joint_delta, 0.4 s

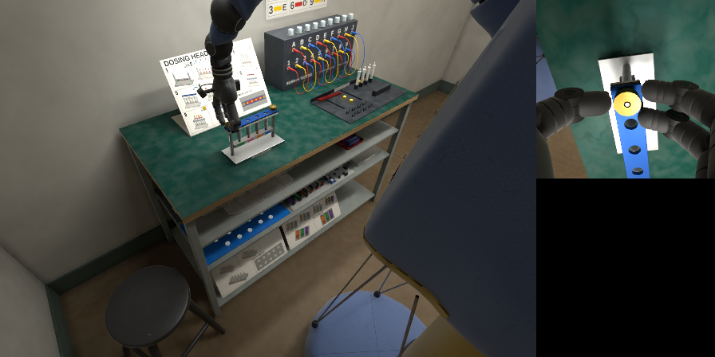R joints 130 -6 -145 102 -27 29 -150, 728 95 941, 0 -1 -100, 96 -27 0, 26, tips 0 -25 158, 15 23 160, -15 23 160. Torso joints 668. Base. Camera 26 554 1474, 54 -49 -68, -67 -74 -1

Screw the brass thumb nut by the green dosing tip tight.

R485519525497462494510492t500501500i500494500m500493500 B500500500
